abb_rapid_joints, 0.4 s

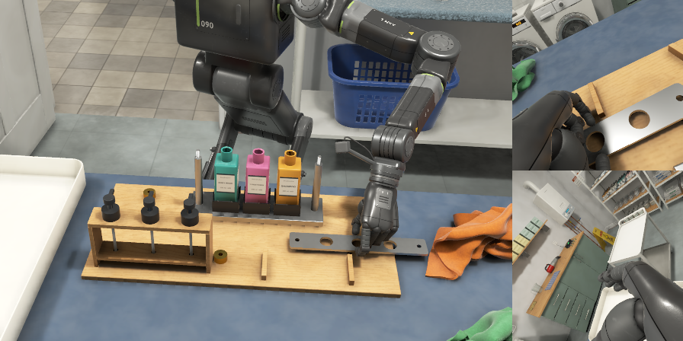R joints 118 49 -67 118 -128 94 -25, 497 -186 537, 83 53 -18, 50 -85 -17, 96, tips 15 -12 123, 21 106 124, 4 106 125, -13 107 122, -28 104 102. L joints 36 80 -46 90 71 -40 40, 490 507 20, 9 -24 -97, -93 -37 0, 26, tips 16 -19 107, 16 -74 108, 6 -45 63, -10 -43 56, -22 -41 51. Torso joints 292. Base. Camera 1506 695 933, -75 -31 -59, -40 92 3
T_ROB_R: MoveAbsJ [117.8,49.2,-66.6,117.6,-127.7,93.6,-25.2], vmax, fine, tool0;
T_ROB_R: g_MoveTo 96.0;
T_ROB_R: Set_thumb [14.9,-12.0,123.1];
T_ROB_R: Set_index [21.1,105.6,124.2];
T_ROB_R: Set_middle [3.9,106.3,125.3];
T_ROB_R: Set_ring [-12.6,106.7,121.6];
T_ROB_R: Set_little [-28.2,104.4,102.2];
T_ROB_L: MoveAbsJ [36.5,80.1,-46.5,89.9,71.2,-39.6,40.0], vmax, fine, tool0;
T_ROB_L: g_MoveTo 25.7;
T_ROB_L: Set_thumb [16.5,-18.9,106.8];
T_ROB_L: Set_index [16.4,-74.4,108.1];
T_ROB_L: Set_middle [6.1,-44.8,62.7];
T_ROB_L: Set_ring [-9.9,-42.9,55.8];
T_ROB_L: Set_little [-21.7,-41.5,51.2];
Set_torso [292.3];
Set_base [0.0,0.0,0.0];

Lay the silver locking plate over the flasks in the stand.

T_ROB_R: MoveAbsJ [117.8,49.3,-66.6,117.6,-127.7,93.5,-25.2], vmax, fine, tool0;
T_ROB_L: MoveAbsJ [38.9,82.3,-44.3,92.2,73.4,-43.9,39.4], vmax, fine, tool0;
T_ROB_L: g_MoveTo 10.3;
T_ROB_L: Set_thumb [16.4,-25.6,104.8];
T_ROB_L: Set_index [17.3,-66.7,105.9];
T_ROB_L: Set_middle [6.1,-44.8,62.6];
T_ROB_L: Set_ring [-10.0,-43.2,55.6];
T_ROB_L: Set_little [-21.0,-40.6,51.8];
